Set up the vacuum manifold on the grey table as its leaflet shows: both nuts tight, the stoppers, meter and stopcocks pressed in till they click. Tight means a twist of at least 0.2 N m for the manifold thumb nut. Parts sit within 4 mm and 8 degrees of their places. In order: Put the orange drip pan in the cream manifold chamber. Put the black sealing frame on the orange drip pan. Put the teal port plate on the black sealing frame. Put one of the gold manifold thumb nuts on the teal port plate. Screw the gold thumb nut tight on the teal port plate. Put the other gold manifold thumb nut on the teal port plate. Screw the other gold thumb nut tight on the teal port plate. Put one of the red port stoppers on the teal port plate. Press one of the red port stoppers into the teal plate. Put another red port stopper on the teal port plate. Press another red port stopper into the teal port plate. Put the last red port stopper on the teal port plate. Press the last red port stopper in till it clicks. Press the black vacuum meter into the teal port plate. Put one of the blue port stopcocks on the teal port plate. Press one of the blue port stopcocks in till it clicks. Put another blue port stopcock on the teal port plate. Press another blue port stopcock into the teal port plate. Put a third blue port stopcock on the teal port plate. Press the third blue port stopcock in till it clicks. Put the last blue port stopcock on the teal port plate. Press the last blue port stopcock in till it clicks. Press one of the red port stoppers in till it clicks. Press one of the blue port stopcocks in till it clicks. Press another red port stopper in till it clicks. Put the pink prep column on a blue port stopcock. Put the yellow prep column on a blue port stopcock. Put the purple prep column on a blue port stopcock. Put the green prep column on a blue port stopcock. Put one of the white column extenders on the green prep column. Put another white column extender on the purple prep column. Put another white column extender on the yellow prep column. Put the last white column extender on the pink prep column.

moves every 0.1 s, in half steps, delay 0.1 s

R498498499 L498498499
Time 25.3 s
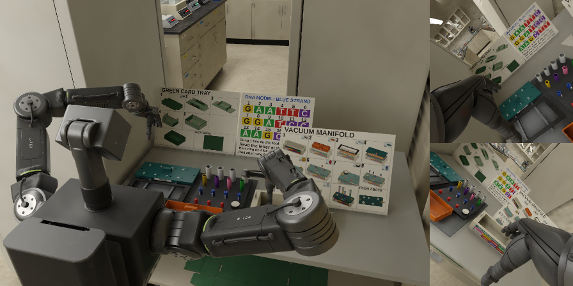C530 R538685482500600500527500596080t513490603i518589604m503590605r489590602l476588586e540627386 L438666558500600500473500404081t513510603i518411604m503410605r489410602l476412586e360620508

L486494488500504500500
L465488469500512500500
L438494448500520500500
L416508429500528500500
L404524418500532500500e378538457
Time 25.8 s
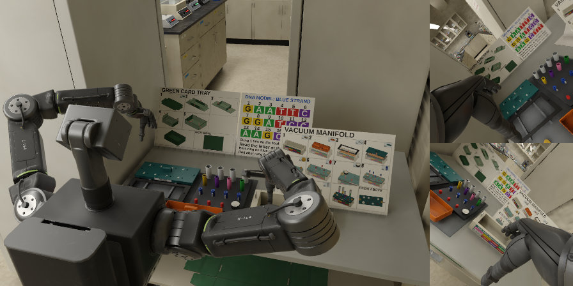C530 R538685482500600500527500596080t513490603i518589604m503590605r489590602l476588586e540627386 L432665552500600500465500406081t513510603i518411604m503410605r489410602l476412586e353621506

L401532413500534500500e376550450
L403538412498534501500e380562442
L403542412498532501500e387574436
L413546420498530501500
L424548429498526501500
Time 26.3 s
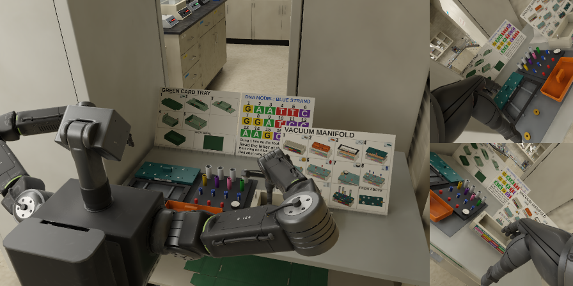C530 R538685482500600500527500596080t513490603i518589604m503590605r489590602l476588586e540627386 L412672535500600501445501417081t513510603i518411604m503410605r489410602l476412586e326632494

L448540451496518501500
L473524473
hold
hold
hold
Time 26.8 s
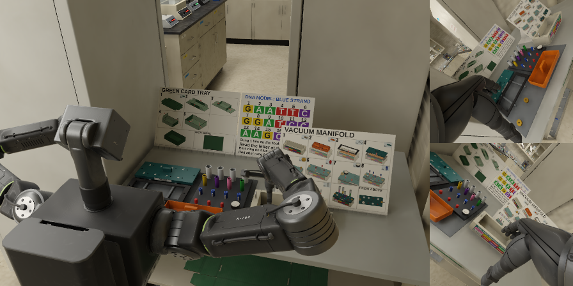C530 R538685482500600500527500596080t513490603i518589604m503590605r489590602l476588586e540627386 L402679525500600500435500424081t513510603i518411604m503410605r489410602l476412586e314644486

hold
hold
hold
L497498497
hold
L497498497
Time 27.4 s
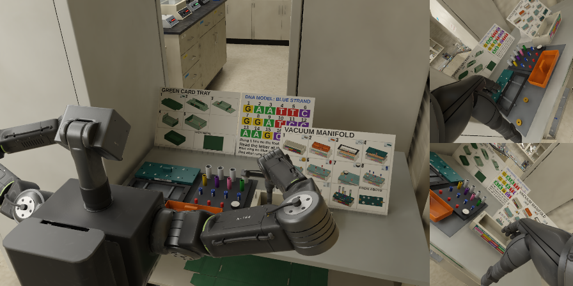C530 R538685482500600500527500596080t513490603i518589604m503590605r489590602l476588586e540627386 L402679525500600500435500424081t513510603i518411604m503410605r489410602l476412586e315644486

hold
hold
B500501500
B503509499
B507523498
B511537497
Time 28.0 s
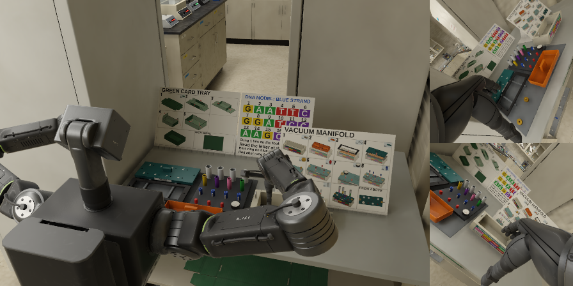C530 R537685483499600500528500596080t513490603i518589604m503590605r489590602l476588586e539627387 L401679526500600500435500424081t513510603i518411604m503410605r489410602l476412586e313645486

B513548497
B515554496
B515554496
B514548496
B512539497
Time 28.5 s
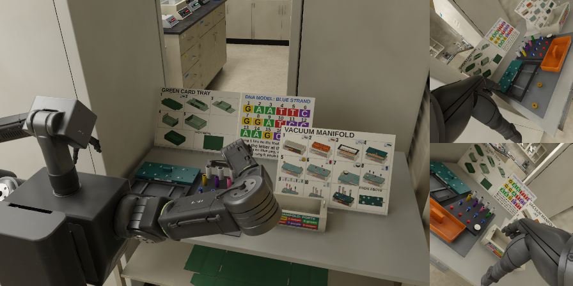C530 R512685497500600500529500596080t513490603i518589604m503590605r489590602l476588586e517627399 L377679542501600499434500425081t513510603i518411604m503410605r489410602l476412586e292645501

B508526498
B503511499
hold
hold
hold
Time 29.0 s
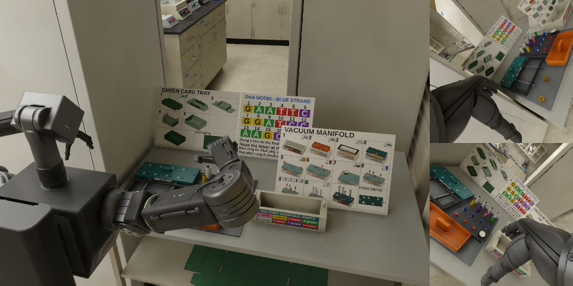C530 R506685501500600500529500596080t513490603i518589604m503590605r489590602l476588586e506627405 L370679546500600500433500426081t513510603i518411604m503410605r489410602l476412586e282644509

hold
hold
hold
hold
hold
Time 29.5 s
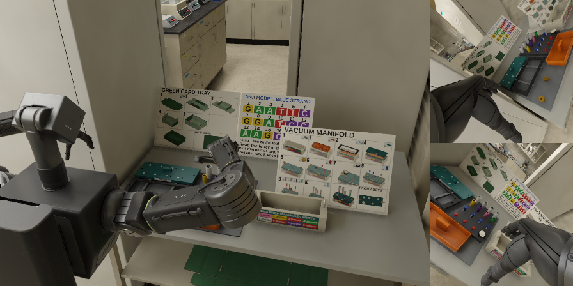C530 R505685501500600500529500596080t513490603i518589604m503590605r489590602l476588586e506627405 L370679547500600500433500426081t513510603i518411604m503410605r489410602l476412586e282645509

hold
hold
hold
E491498
E467491
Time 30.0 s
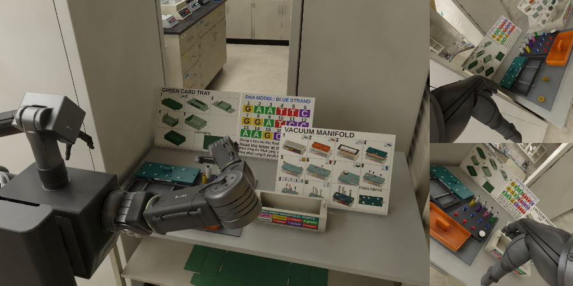C530 R506685501500600500529500596080t513490603i518589604m503590605r489590602l476588586e506627405 L370679546500600500433500426081t513510603i518411604m503410605r489410602l476412586e282645509

E435483
E407476
E395473
E403475
E432482
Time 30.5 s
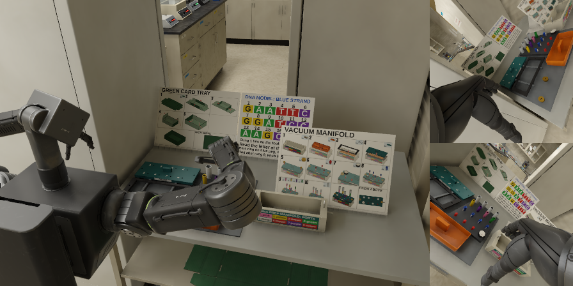C530 R506685501500600500529500596080t513490603i518589604m503590605r489590602l476588586e506627405 L370679546500600500433500426081t513510603i518411604m503410605r489410602l476412586e282645509

hold
hold
hold
hold
hold
hold
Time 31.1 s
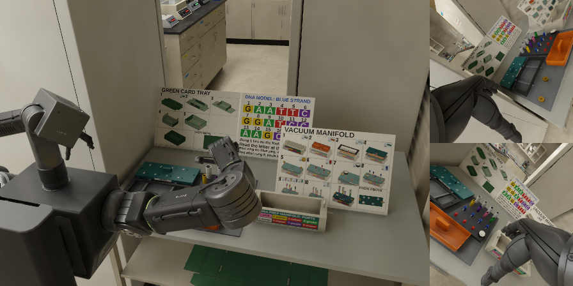C530 R506685501500600500529500596080t513490603i518589604m503590605r489590602l476588586e506627405 L370679546500600500433500426081t513510603i518411604m503410605r489410602l476412586e282645509

hold
R500500497
R500506497502504504500e505514497
R501516496502508510500e513532493
R498528496505510517500e523554490
R494540501505512522500e531574494
R482554509505512525500e537592505
R467562522504512527500e542606521
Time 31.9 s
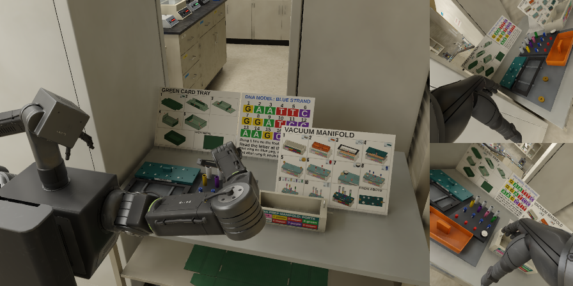C530 R505690501491600503535501594080t513490603i518589604m503590605r489590602l476588586e510635403 L370679546500600500433500426081t513510603i518411604m503410605r489410602l476412586e282644509

R444564537501506527500e546608542
R426562550498500524500e546604571
R410554561496494517500e542590594
R399544565495490509500e534574613
R394534564496488499500e526546624 Le500500500
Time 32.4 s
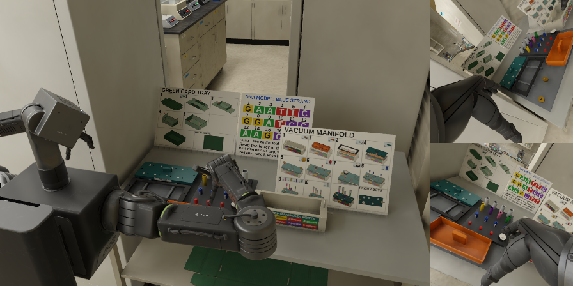C530 R494702508473596504538507592080t513490603i518589604m503590605r489590602l476588586e519658414 L371679546500600500433500426081t513510603i518411604m503410605r489410602l476412586e282645509

R401522559496486489500e516516629 Le502500501
R414512552498486477500e508486630 Le502502501
R432506543500488472500e498464620 Le502502501
R452500533501492470500e490454601
R470496524503494471500e487452580
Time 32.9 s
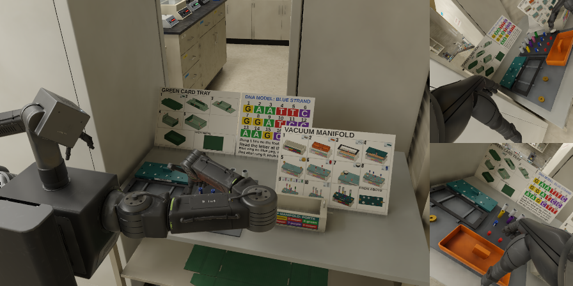C530 R472709523481598498529508595080t513490603i518589604m503590605r489590602l476588586e523661442 L370679546500600500433500426081t513510603i518411604m503410605r489410602l476412586e282645509

R483494517503496474500e488454560
R494494511504498480500e487464541
R498496506503498487500e491474524
hold
hold
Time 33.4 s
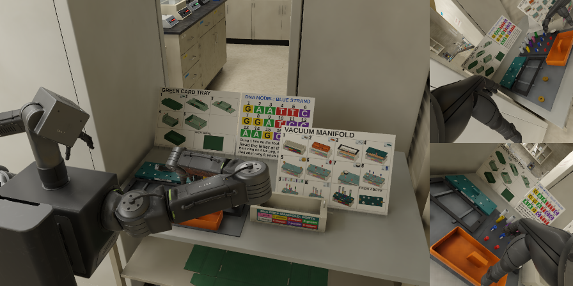C530 R469708527499600500527501596080t513490603i518589604m503590605r489590602l476588586e520652455 L370679546500600500433500426081t513510603i518411604m503410605r489410602l476412586e282645509

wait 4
R500498497
hold
hold
R500498497
hold
Ri501500500r500489501l500497502
Rm501500500r500467495l501480506
Ri502500500m502500500r501449473l505453495
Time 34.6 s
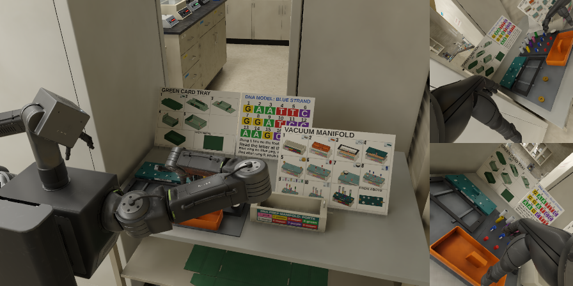C530 R469708527500600500526500596080t513490603i518589604m503590605r490588603l476587586e520652455 L370679546500600500433500426081t513510603i518411604m503410605r489410602l476412586e282645509

Rr502457459l506449471
Rr502479460l504468461
Rr501495481l501491471
Rl500500487
Rt500501500i500497501m500499500r500500497l500501495
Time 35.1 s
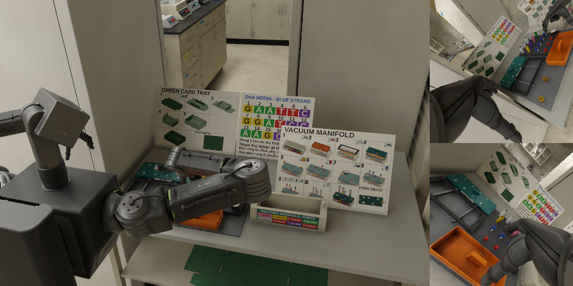C530 R469708527500600500526500596080t513489603i520589604m505590605r492534559l482532555e520652455 L370679546500600500433500426081t513510603i518411604m503410605r489410602l476412586e282645509

R500516497t500506501i500491501m500493500
R500538497t500511501i500486501m500488500
R500566497500502500500t500515501i500488500m500488500
R500582497t500513500i500490500m500488500
R498568496t500512500i500489500m500488500
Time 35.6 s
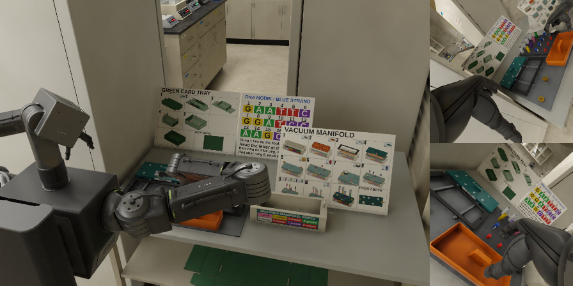C530 R469716527500600500527500596061t513502605i520574605m505577605r492534556l482533550e520654456 L370679546500600500433500426081t513510603i518411604m503410605r489410602l476412586e282645509

R500538497t500507500i500491500m500488500
Rt500506500i500496500m500495500
R500500497t500504500i500497500m500496500
Rt499500500i500499500m500499500
Rt500499500
